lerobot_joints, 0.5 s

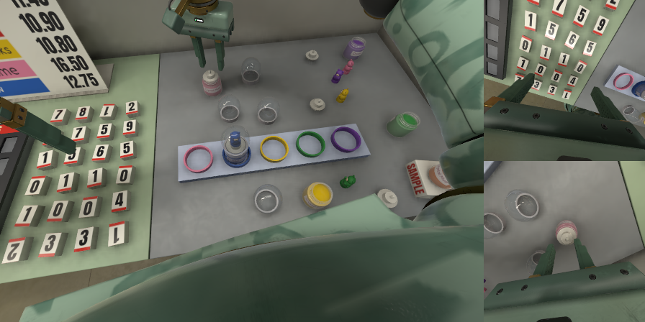R joints 111 15 -92 74 130 -110 -55, 601 -60 885, 1 0 -100, 50 86 0, 37. L joints 105 63 -63 134 161 -139 127, 388 255 963, 1 0 -100, 1 -100 0, 110. Torso joints 185. Base. Camera 195 -16 1192, 38 -12 -92, -29 -96 0
{"right_j1.pos": 110.9, "right_j2.pos": 14.7, "right_j3.pos": -91.8, "right_j4.pos": 74.0, "right_j5.pos": 130.1, "right_j6.pos": -110.4, "right_j7.pos": -54.9, "right_grip.pos": 34, "left_j1.pos": 104.9, "left_j2.pos": 62.7, "left_j3.pos": -63.2, "left_j4.pos": 133.8, "left_j5.pos": 160.7, "left_j6.pos": -138.8, "left_j7.pos": 127.3, "left_grip.pos": 100, "t1.pos": 184.7, "forward.pos": 0.0, "left.pos": 0.0, "turn_left.pos": 0.0}

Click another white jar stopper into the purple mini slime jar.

{"right_j1.pos": 116.9, "right_j2.pos": 29.8, "right_j3.pos": -97.4, "right_j4.pos": 77.7, "right_j5.pos": 135.0, "right_j6.pos": -109.6, "right_j7.pos": -30.4, "right_grip.pos": 34, "left_j1.pos": 104.8, "left_j2.pos": 62.7, "left_j3.pos": -63.2, "left_j4.pos": 133.8, "left_j5.pos": 160.6, "left_j6.pos": -138.8, "left_j7.pos": 127.2, "left_grip.pos": 100, "t1.pos": 184.7, "forward.pos": 0.0, "left.pos": 0.0, "turn_left.pos": 0.0}
